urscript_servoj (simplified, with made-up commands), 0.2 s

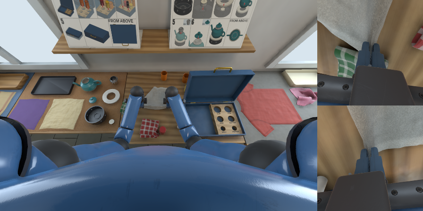R joints -20 9 92 -2 -96 -70, 490 -78 61, 9 -1 -100, 100 -1 9, 6. L joints -13 7 96 -1 -97 -78, 491 128 66, 10 0 -99, -99 1 -10, 6. Torso joints 745. Base. Head 0 63. Camera 93 0 851, 45 0 -89, 0 -100 0
right: servoj([-0.3432, 0.1622, 1.6081, -0.0365, -1.6842, -1.2276])
right: rq_move(239)
left: servoj([-0.2234, 0.1211, 1.6744, -0.0258, -1.6963, -1.3571])
left: rq_move(238)
set_torso([0.745])
set_base([0.000, 0.000, 0.0000])
set_head([0.0018, 1.0990])

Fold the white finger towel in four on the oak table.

right: servoj([-0.3494, 0.1550, 1.6742, -0.0569, -1.6851, -1.2349])
right: rq_move(235)
left: servoj([-0.2262, 0.1132, 1.7353, -0.0378, -1.6983, -1.3574])
left: rq_move(235)
set_base([0.000, 0.000, 0.0001])
